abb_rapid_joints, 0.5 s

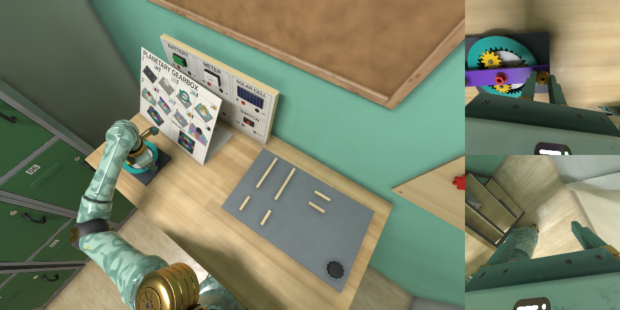R joints 108 66 -71 96 -145 146 152, 504 -404 187, 0 0 -100, 0 -100 0, 110. L joints 132 135 -91 98 130 -145 -152, 121 677 60, -1 0 -100, 18 -98 0, 24. Torso joints 210. Camera 276 229 776, 18 41 -89, 88 -46 -4
T_ROB_R: MoveAbsJ [108.0,65.7,-71.3,95.5,-144.9,146.3,152.0], vmax, fine, tool0;
T_ROB_R: g_MoveTo 110.0;
T_ROB_L: MoveAbsJ [131.6,134.9,-91.0,98.2,130.2,-144.6,-152.1], vmax, fine, tool0;
T_ROB_L: g_MoveTo 24.1;
Set_torso [209.5];

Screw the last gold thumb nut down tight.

T_ROB_R: MoveAbsJ [108.0,65.8,-71.2,95.6,-144.9,146.2,152.0], vmax, fine, tool0;
T_ROB_L: MoveAbsJ [132.3,135.3,-91.7,98.7,129.5,-144.4,-152.2], vmax, fine, tool0;
T_ROB_L: g_MoveTo 39.1;
